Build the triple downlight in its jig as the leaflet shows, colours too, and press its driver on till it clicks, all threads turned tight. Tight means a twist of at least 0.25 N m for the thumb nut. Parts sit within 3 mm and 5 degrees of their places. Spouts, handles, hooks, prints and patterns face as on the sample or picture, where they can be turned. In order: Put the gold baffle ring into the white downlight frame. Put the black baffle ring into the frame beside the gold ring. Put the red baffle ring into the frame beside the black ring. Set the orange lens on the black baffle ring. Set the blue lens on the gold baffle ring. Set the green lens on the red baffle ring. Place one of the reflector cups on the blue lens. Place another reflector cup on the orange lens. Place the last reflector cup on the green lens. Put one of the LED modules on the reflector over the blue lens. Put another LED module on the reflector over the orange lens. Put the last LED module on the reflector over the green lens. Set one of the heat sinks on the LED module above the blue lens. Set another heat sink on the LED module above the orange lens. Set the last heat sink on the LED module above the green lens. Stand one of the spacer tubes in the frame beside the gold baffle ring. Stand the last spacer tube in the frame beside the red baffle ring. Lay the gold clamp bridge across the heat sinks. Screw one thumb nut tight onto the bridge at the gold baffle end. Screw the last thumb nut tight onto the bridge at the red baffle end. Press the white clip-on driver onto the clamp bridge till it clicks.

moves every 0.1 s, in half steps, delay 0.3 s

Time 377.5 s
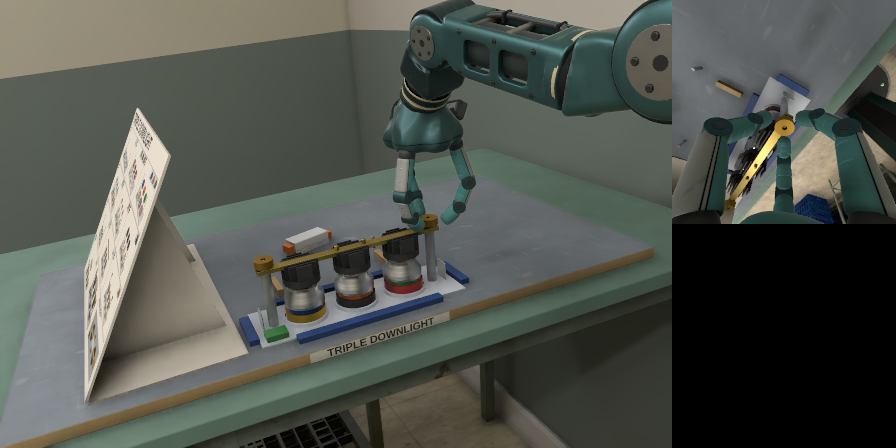C521 R523569431500600500536500407033t500475652i521512652m479512653e566516360

hold
Rt500505500i496498500m505497500
R500500500500504500500
R500500500500512500500i496498500
R500500498500522500500t500504500i496498500m503498500
R500500498500546500500t500503499i496498498m505497498
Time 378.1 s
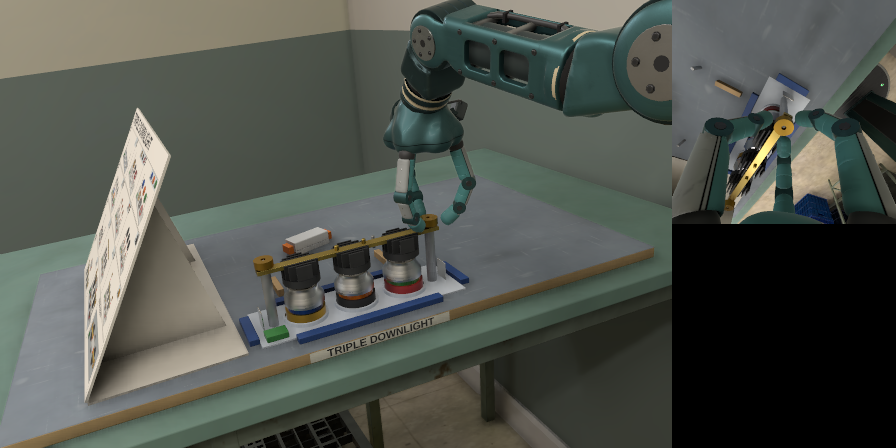C521 R524569431500600500535500406027t500478652i519511652m482511653e566516359

R500500498500572500500t500506498i493496497m508496496
R500500498498594500500
R500500500500608500500t500507498
R498500500500616500500
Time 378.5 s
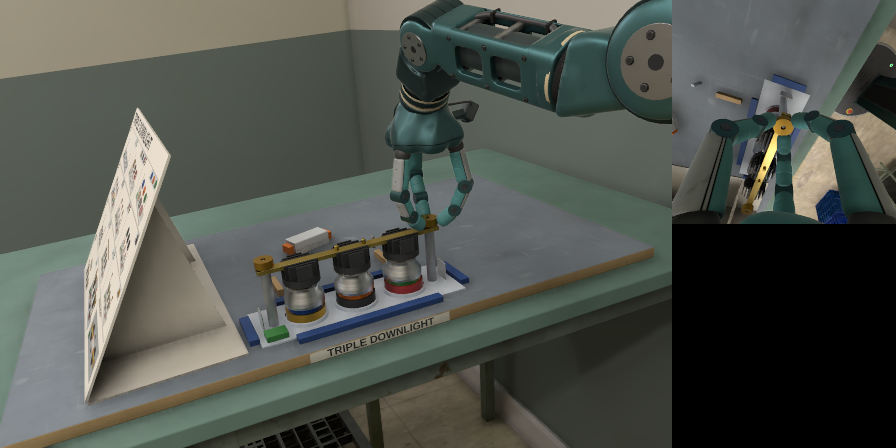C521 R524569431500600500503500400020t500480653i516509652m485509652e563515360

R498500500500620500500
R500500500500618500500t500506497
R500500500498618500500
R500498500498618501500
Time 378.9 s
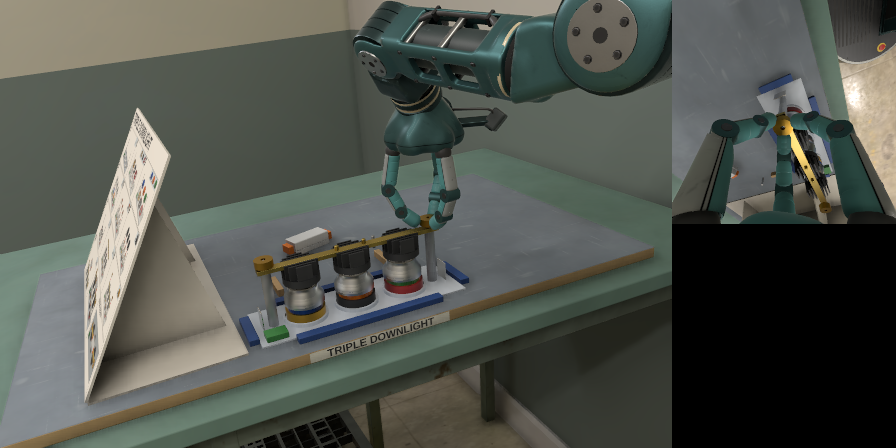C521 R523569431499600500430499429019t500481653i515509652m485509652e553508368

R500498500499618504500
R502498499501618506500
R502496499502620509500
R502496499504618509500
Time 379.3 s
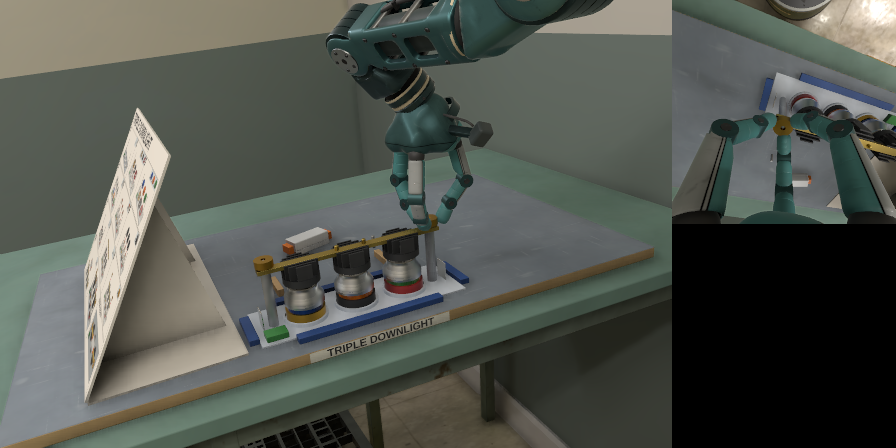C521 R523569431498600501400498505019t500481652i515509652m485509652e545493381

R500498498503618505500
R500498498501618502500
R500498500498620501500
R500500500492618500500
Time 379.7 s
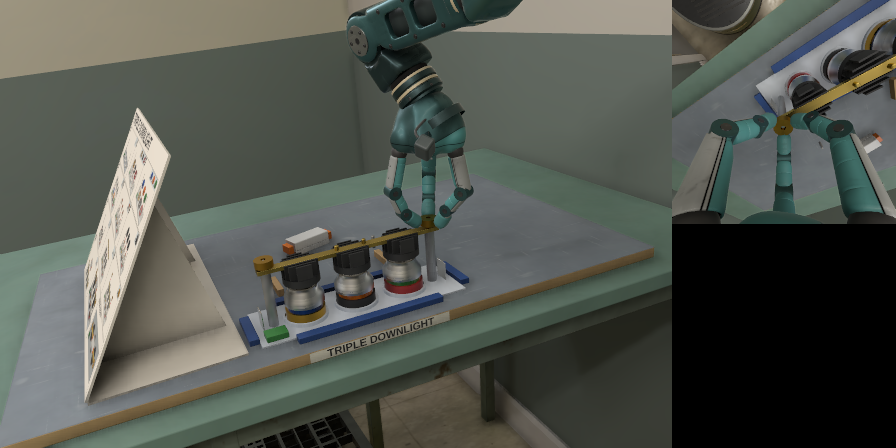C521 R524569431496600506438492578020t500481652i515509652m485509652e548486389

R500500502487618501500
R500500502491618504500
R500500500495618503500
R501500496497616503500
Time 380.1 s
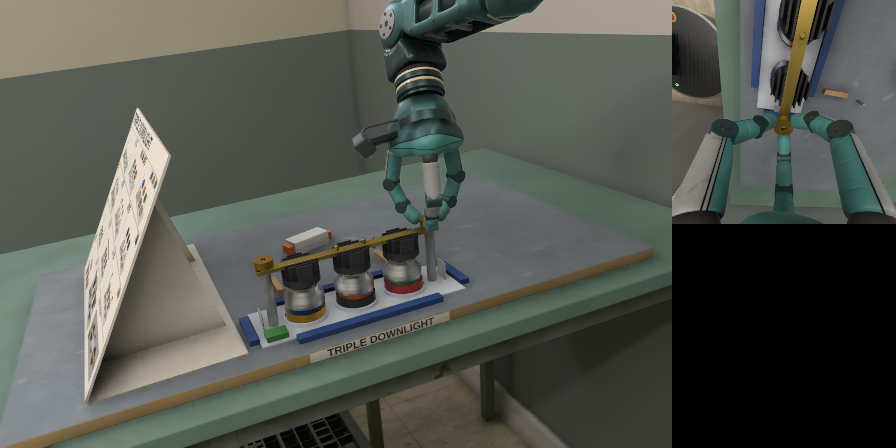C521 R524569431501600503519497598019t500481652i516509652m485509652e554488392

R501500496500618502500
R501500496500620500500
R500500498500618500500
R500500498500618500500
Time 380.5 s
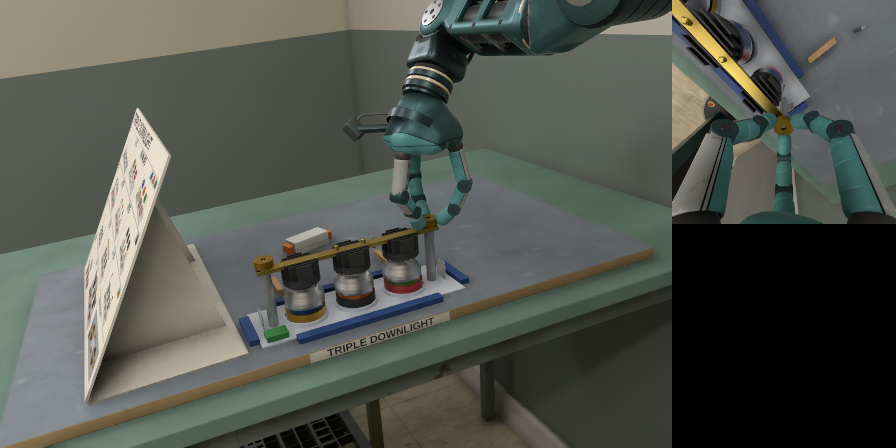C521 R524569431501600500586499551019t500481652i516509652m485509652e564504380

R500498498502616500500
R499498498502604500500
R498500500502588500500
R498500500502566499500
